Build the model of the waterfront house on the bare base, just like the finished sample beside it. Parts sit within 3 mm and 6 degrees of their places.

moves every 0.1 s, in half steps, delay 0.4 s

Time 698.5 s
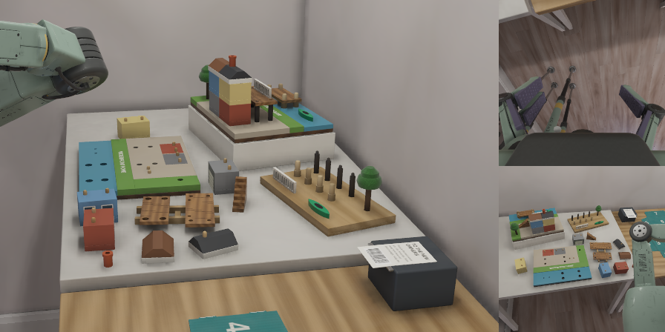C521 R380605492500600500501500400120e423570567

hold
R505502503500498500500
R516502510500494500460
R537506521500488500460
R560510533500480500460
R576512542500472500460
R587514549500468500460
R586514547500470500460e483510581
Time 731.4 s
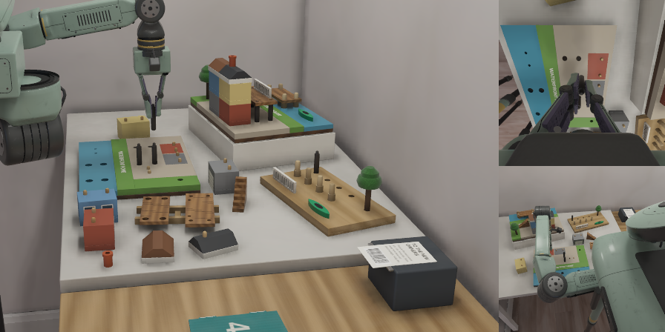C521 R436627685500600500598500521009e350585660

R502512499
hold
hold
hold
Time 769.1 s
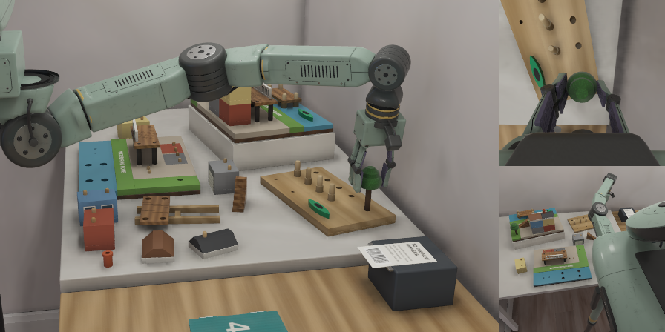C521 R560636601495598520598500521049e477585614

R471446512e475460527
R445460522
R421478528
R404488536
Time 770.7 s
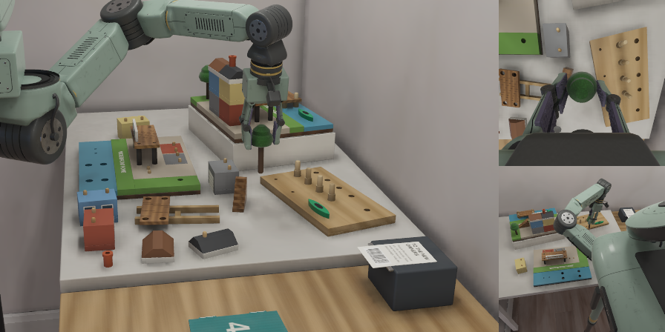C521 R500620622496598520598499521049e427569659

R402496537
R407500533e397512512
R429516525e418504503
R455538518
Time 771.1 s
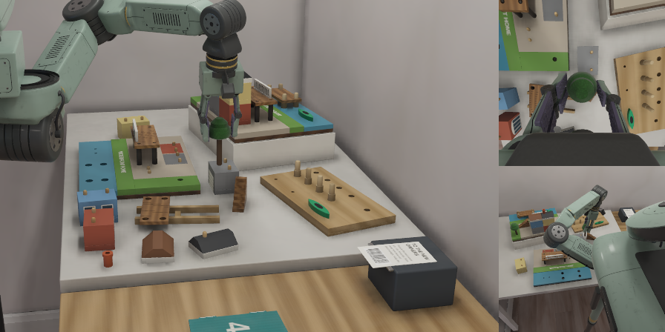C521 R478619630496598520598499521049e405570666

R477548510
R493542504
R498526501
R500510500
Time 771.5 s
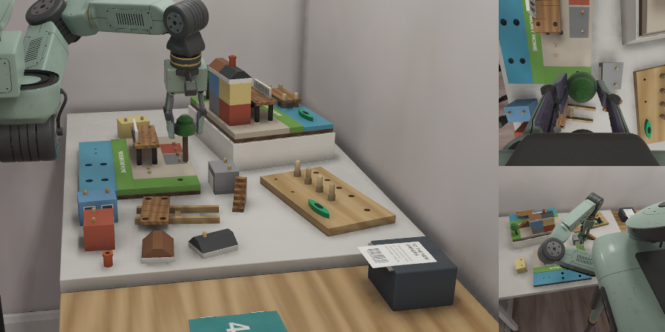C521 R463623635496598520598500521049e387572668

hold
hold
R500500500
hold
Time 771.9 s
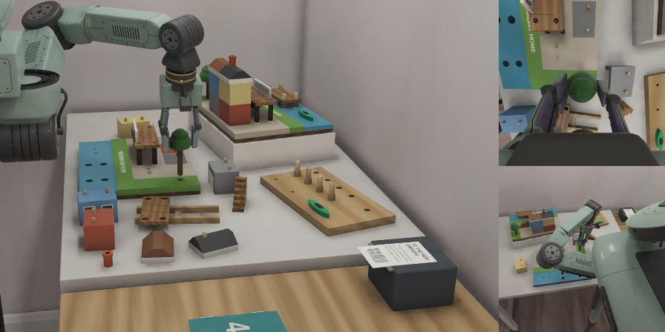C521 R461629635495598520598500521049e386575669

hold
R500502500
R500508500
R500512500
R500512500
R500510500
R500510500
R500512500
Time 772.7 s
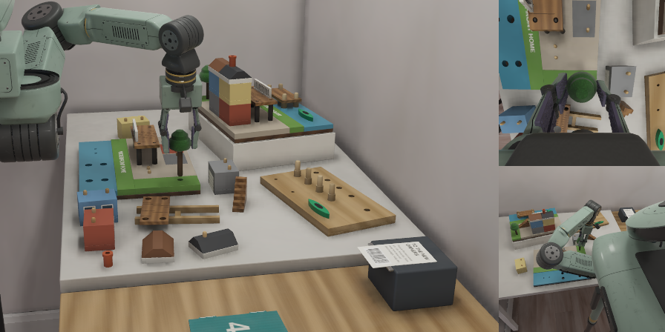C521 R461630635495598520598500521049e386576669

R500512500
R500512500
R500510500
R500510500
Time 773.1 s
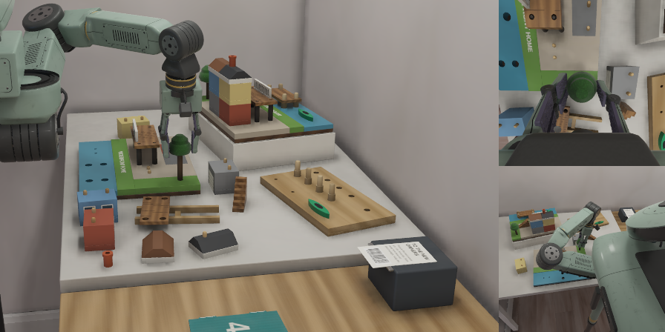C521 R461632635495598520598500521049e387577669

R500508500
hold
hold
R500500500
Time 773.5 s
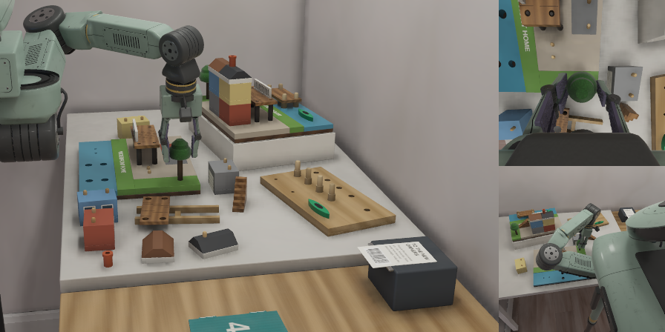C521 R461635635495598520598500521049e387578670

hold
hold
hold
R500500500500500500513
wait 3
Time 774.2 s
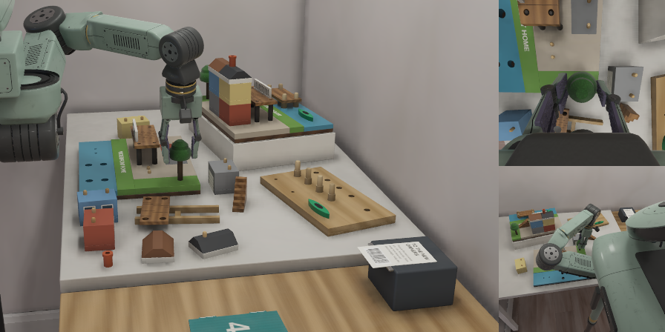C521 R461635635496598520598500521049e387578670

hold
hold
R500498500
R500488500
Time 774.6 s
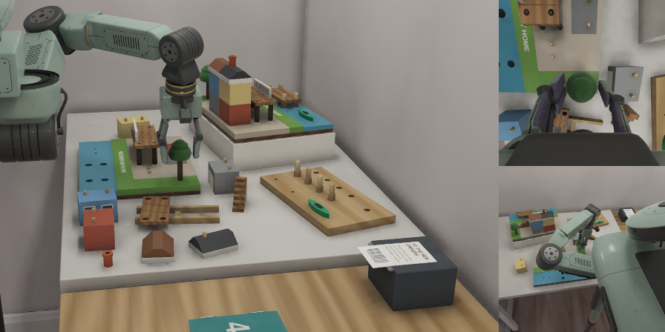C521 R461635635496598520598500521063e387578670

R500470500
R501444502
R504432499500502500478
R513440491497504500500
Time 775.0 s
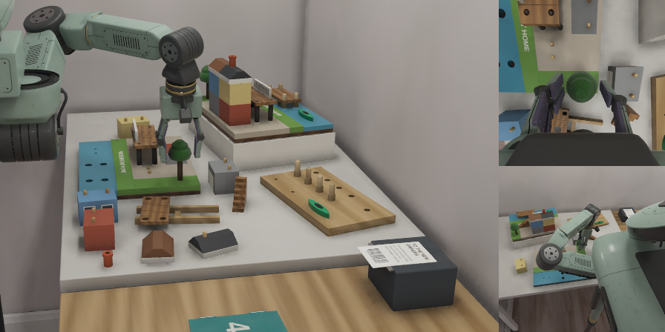C521 R461635635495598520598500521063e387577669

R530462482494506500500
R550492472491512502500
R567516461489518502500
R581532453484522500500
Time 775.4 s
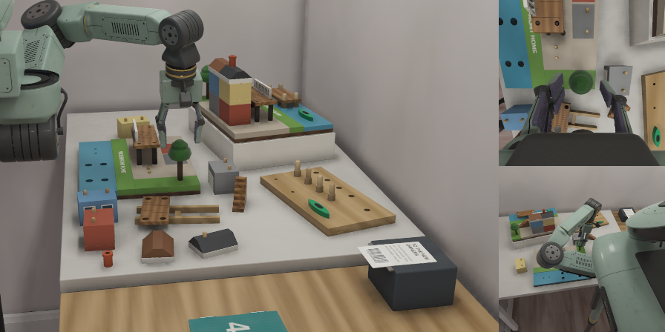C521 R462623635496598520598500520059e387573668

R586538449483522499500
R590540448483522496500
R584542451486520496500
R561546463489516496500
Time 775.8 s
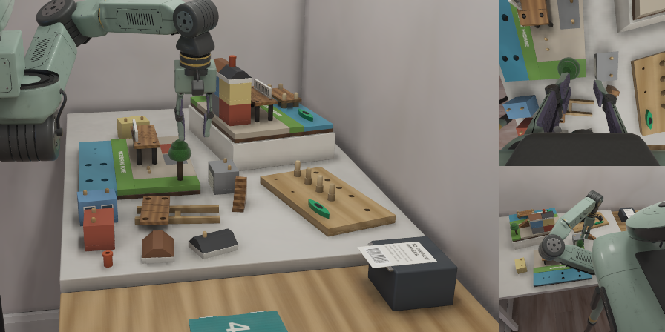C521 R474622629497599513599502510040e402574668

R539546477492510497500
R518540490
R504528499499502498500
R499514498
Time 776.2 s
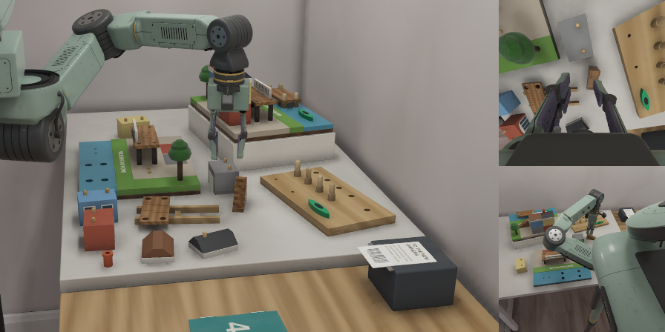C521 R491631619499600502600501495040e419581668

R500504500
hold
hold
hold
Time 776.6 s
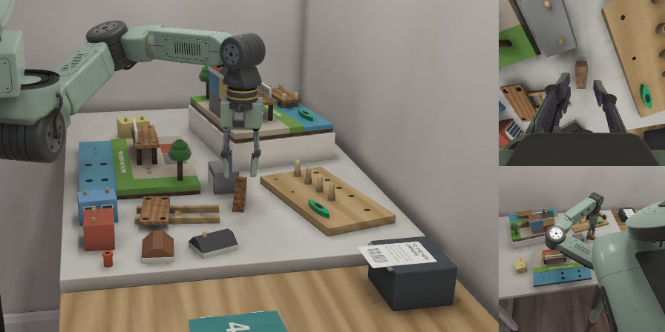C521 R495638617500600500600500492041e421585668

R500510500
R499522498
R499540498
R500550500
R500546500
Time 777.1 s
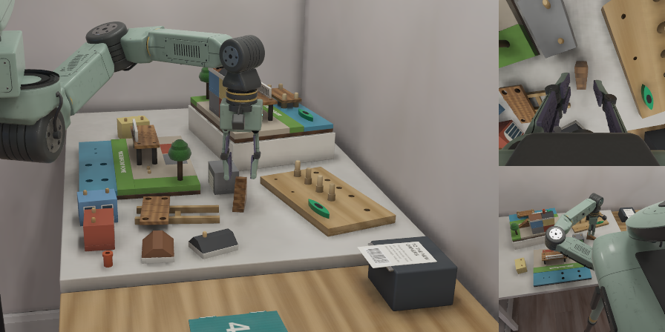C521 R495639617500600500600500492041e421586668

R500530500
R500514500
hold
hold
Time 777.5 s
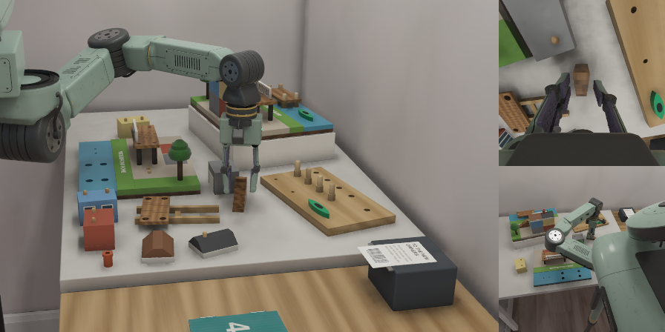C521 R495648617500600500600500492041e421590669

R500500500500500500476
hold
hold
hold
hold
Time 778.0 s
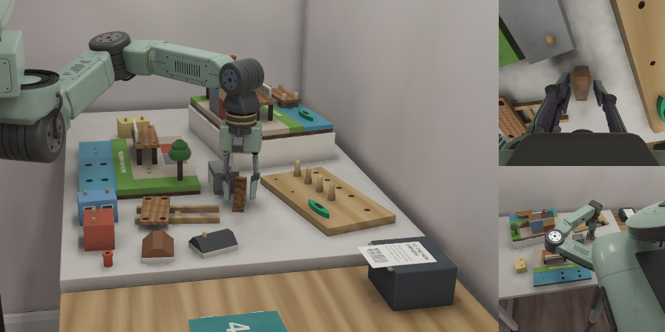C521 R495650617500600500600500492041e421591669

hold
hold
hold
R500498500500500500490
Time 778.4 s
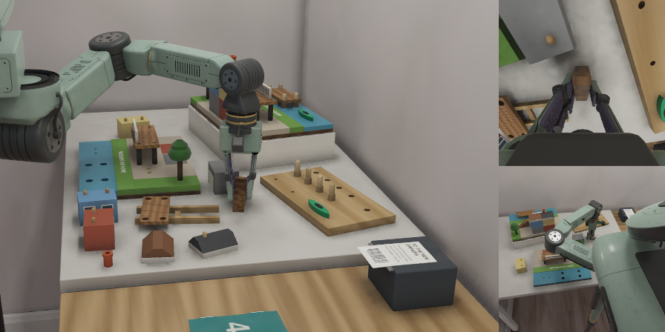C521 R495650617500600500600500492023e421591669

R500488500
R498470501
R487446509500498500500
R473424515500496500500
R454414526500492500500
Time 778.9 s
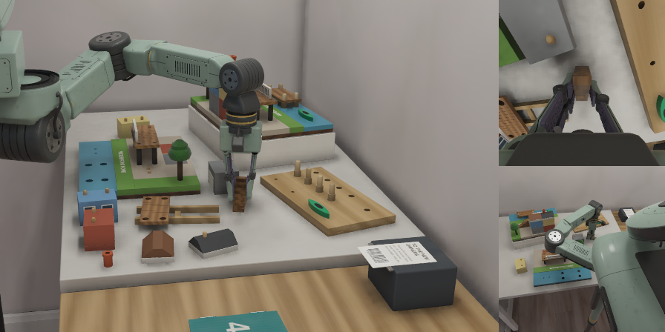C521 R495649617500600500600500492023e421590669

R442416534501490502500
R433420542501488502500
R427426544500488503500
R421438547498488501500
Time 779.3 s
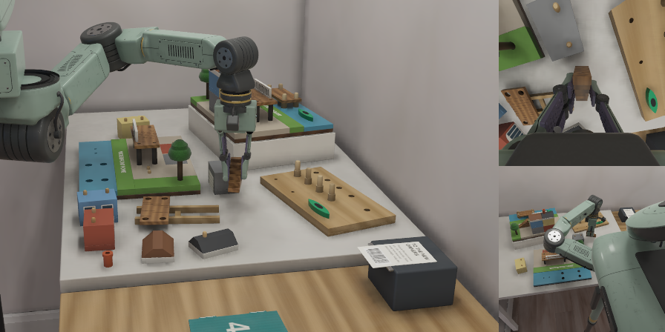C521 R489635620501600500600499495023e414584670

R415448552500486500500
R410464554501486502500
R405480558500484503500e383494485
R407502557500484503500e377492474
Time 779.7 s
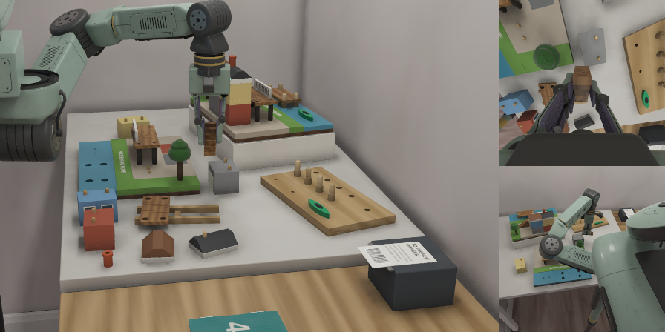C521 R474619629501600500600499503023e396579670

R411524553500486503500e383506472
R428554542501488502500e399510469
R448578532500492500500e422520475
R469588519500496500500e454534490
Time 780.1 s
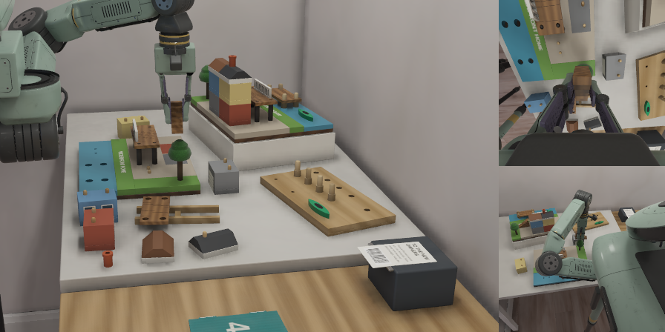C521 R455614640501600500599499514023e372578667

R485588510500498500500e474540501
R495568504
R500542500
R500520500
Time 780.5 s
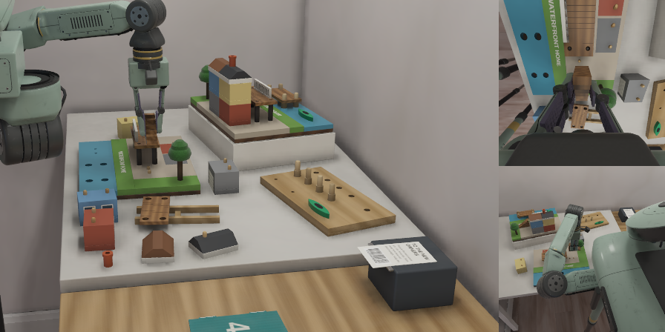C521 R443629647500600500598500520023e355584662

hold
hold
hold
hold
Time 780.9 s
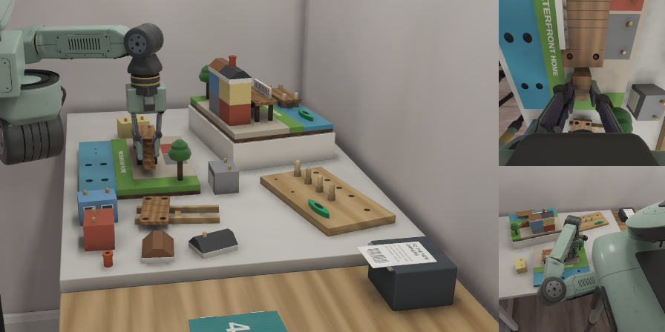C521 R442639647500600500598500521023e354588663

R500500500
R500502500497500500500
R500504500
R501506502496500498500
R501506502
R498508501
R500510500
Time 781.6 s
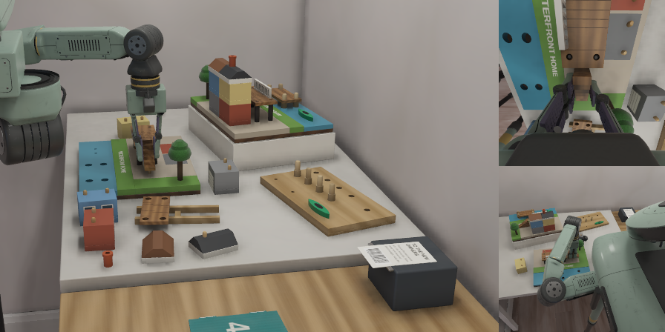C521 R442639647500600499598500521023e354589663

R500512500
R500512500
R500512500
R500512500
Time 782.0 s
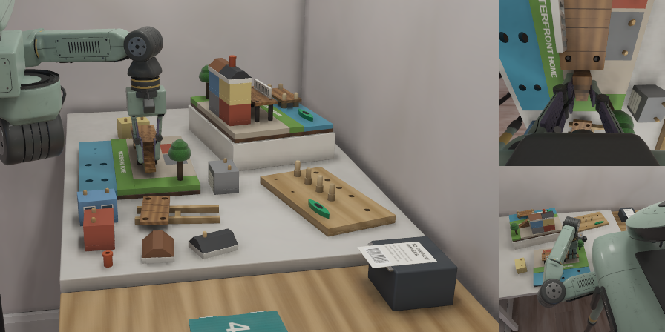C521 R442641648501600498598499521023e353591663

R500508500
hold
hold
R500500500500500500500
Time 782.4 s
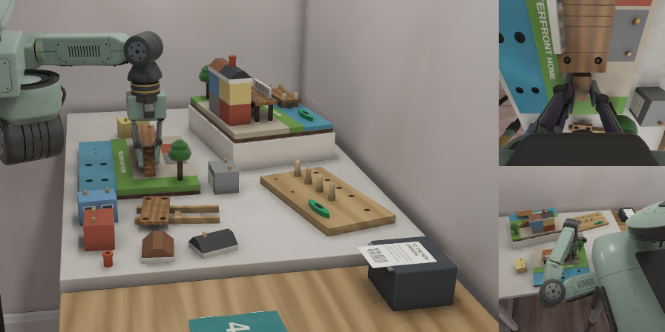C521 R442644648501600498598499521023e353592664

hold
hold
hold
R500500500500500500512
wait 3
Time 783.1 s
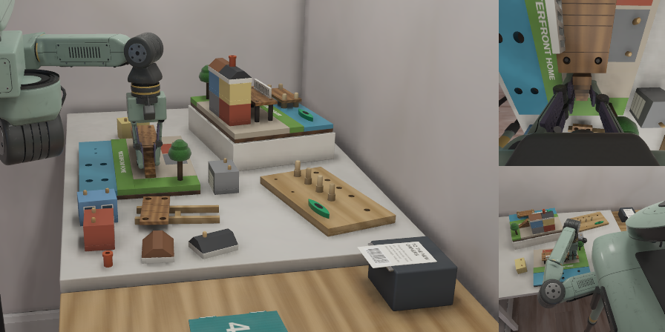C521 R442644648501600499598499521023e353591664

hold
R500492500
R500482500497500500500
R498456501
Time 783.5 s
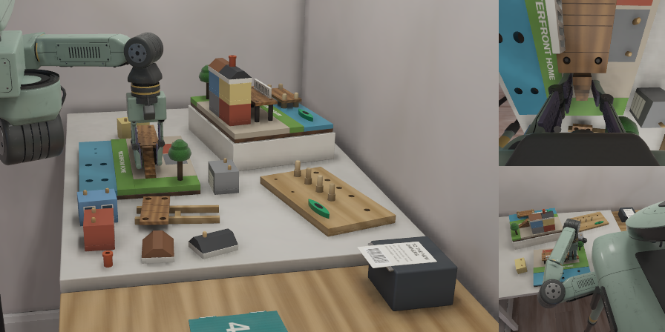C521 R442644648501600499598499521035e353591664

R498432501500500500537
R503418500
R507414499
R523430496498498501500
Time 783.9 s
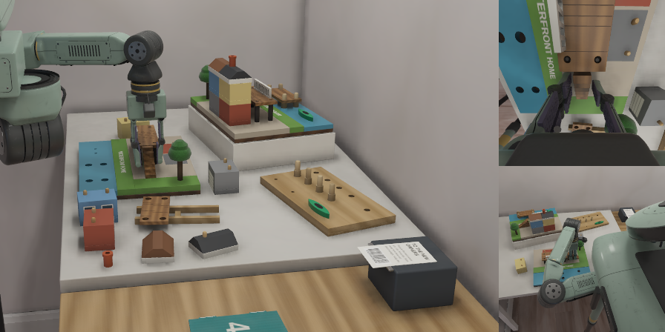C521 R442641648501600497598499521035e353590663

R543454492
R569480485501498502500
R588496482
R599502480503498500500e602464514
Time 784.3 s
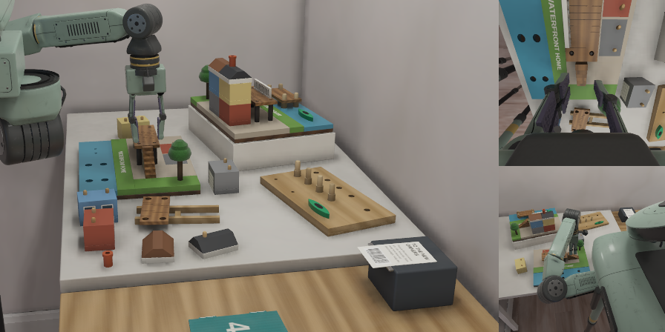C521 R443624648501600498598499521050e356582662

R601504479e603468509
R602504478502498499500e606480506
R598508479502496499500e607514513
R576520484e586530513
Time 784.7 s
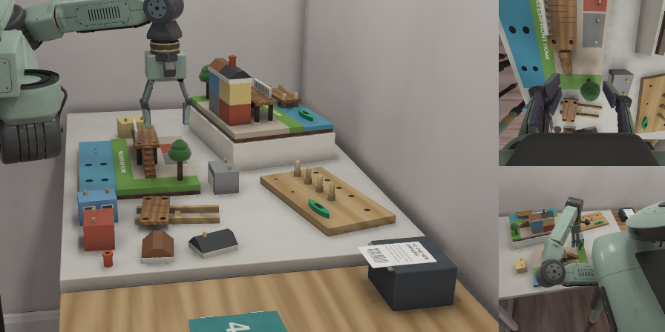C521 R459620645500600498597500522072e375574666

R556538488
R530556495
R511566498
R503558500
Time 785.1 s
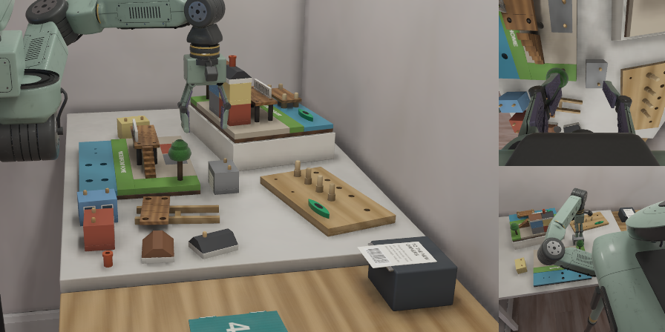C521 R479621640499600499597501524072e397575669

R500538500
R498518501
hold
hold
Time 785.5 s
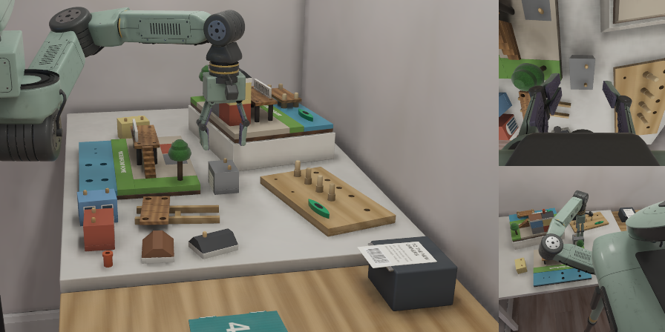C521 R485633639500600500597500525072e401580671

hold
hold
R499512498500502500500
R500522497
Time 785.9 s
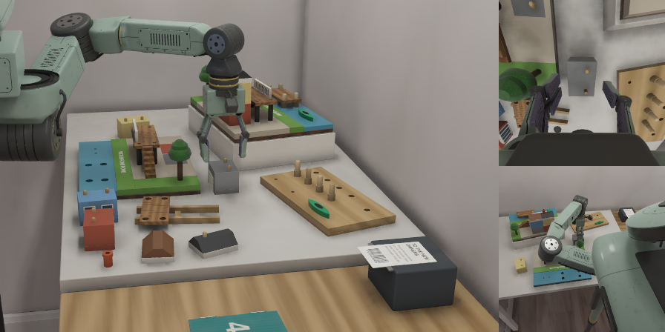C521 R485637640500600500597500525072e400581671

R500528497
R500524500
R500516500
hold
R500500500
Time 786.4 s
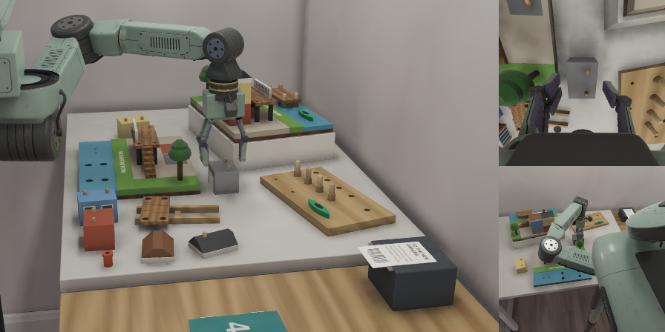C521 R485640639500600500597500524072e401583671

R500498500500502500475
hold
R500500500500500500500
hold
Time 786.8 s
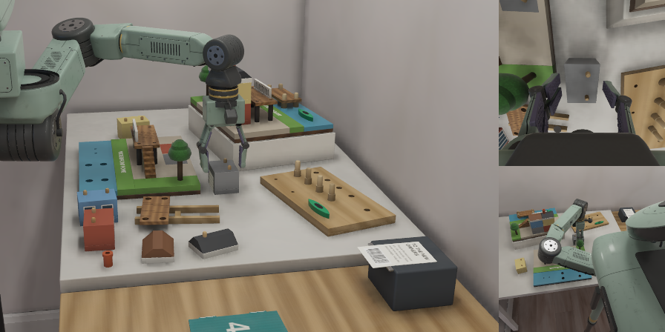C521 R485642639500600500597500524072e401584672

hold
hold
hold
hold
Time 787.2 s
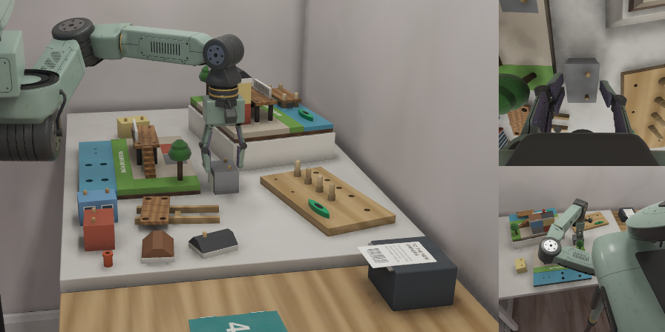C521 R485642639500600500597500523054e401584672

R500498500500500500490
R500490500
R498478504
R496468520
R490462540
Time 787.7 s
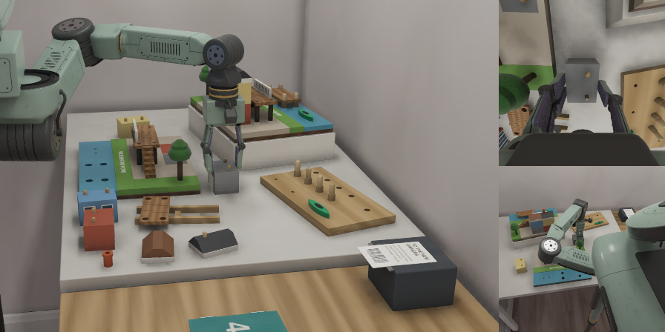C521 R485642639500600500597500523054e401584672

R484464567
R475468588500502500500
R466470595
R458472592
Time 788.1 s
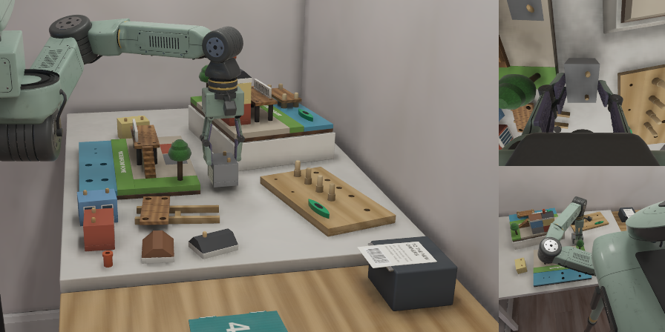C521 R484636643500600500597500523054e398582671

R443474578
R428476557501502502500
R417480529
R417486505
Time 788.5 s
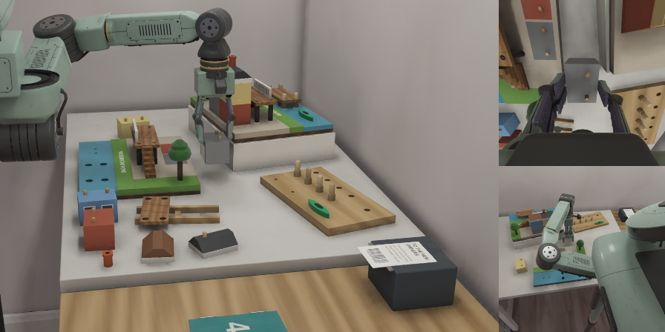C521 R477630662500600499597500522054e388583671

R437504494
R459520493
R483528496
R496526498
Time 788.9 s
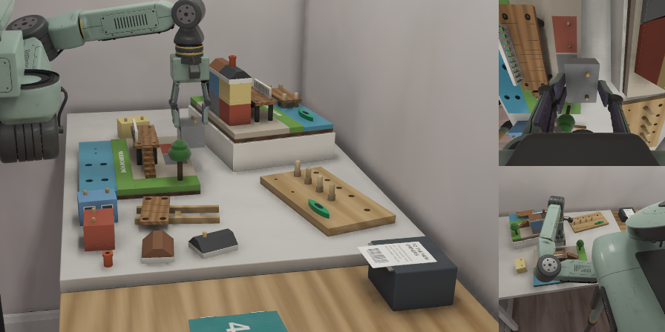C521 R460626670500600500598500521054e372583669

R500516500
hold
hold
hold
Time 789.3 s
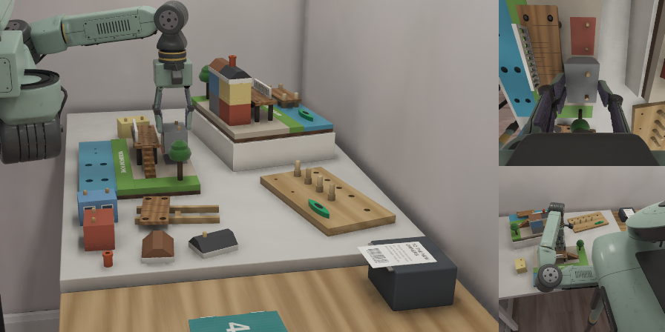C521 R455631669500600500598500522054e366586668

hold
R502500499
R502504499500502500500
R502508499
R502512499
R500512500
R500512500
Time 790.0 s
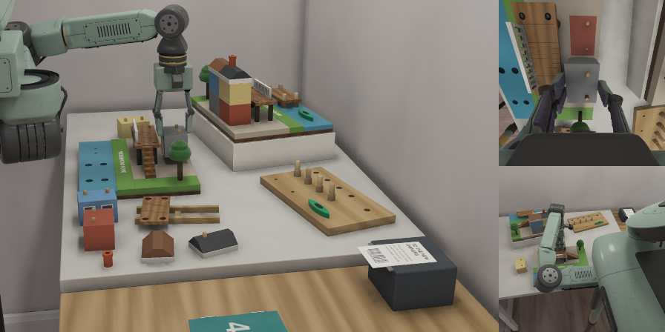C521 R455632668500600500598500521054e366586668

R500510500
R500510500
R500510500
R500508500
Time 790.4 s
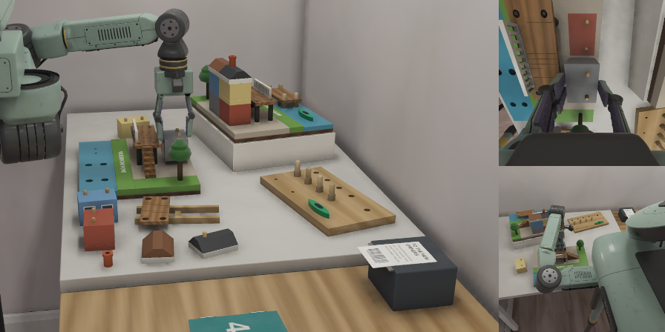C521 R455635668500600500598500521054e366588668

hold
hold
hold
hold
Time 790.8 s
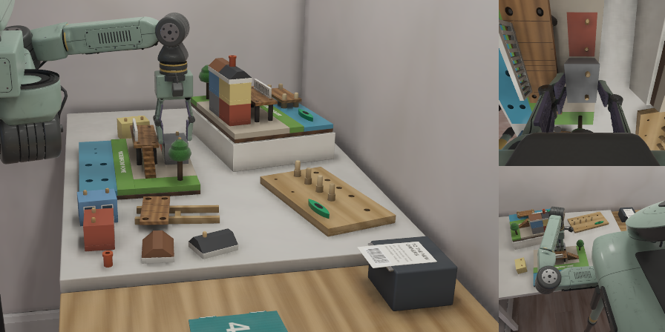C521 R455636668500600500598500521054e366589669

hold
hold
hold
hold
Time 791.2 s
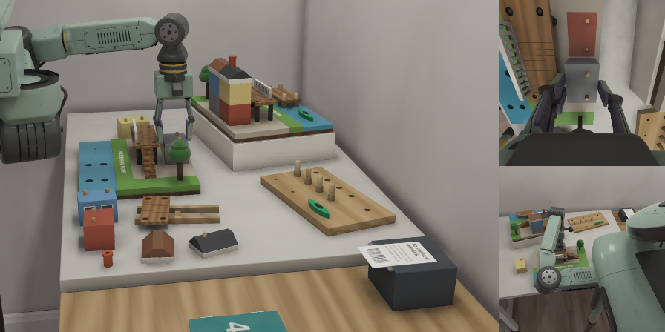C521 R455636668500600500598500521054e366589668

hold
hold
hold
R500500500500500500500
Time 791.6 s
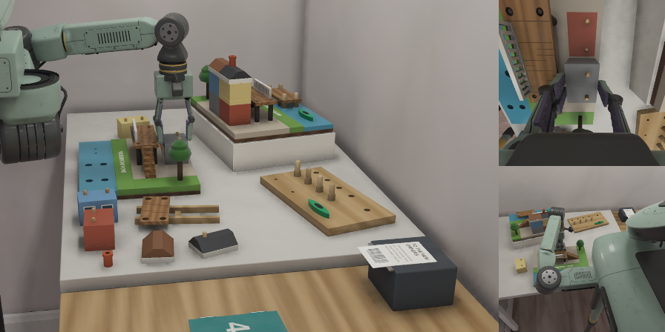C521 R455636668500600500598500521054e366589668

hold
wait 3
R500500500500500500510
R500500500500500500503
R500496500
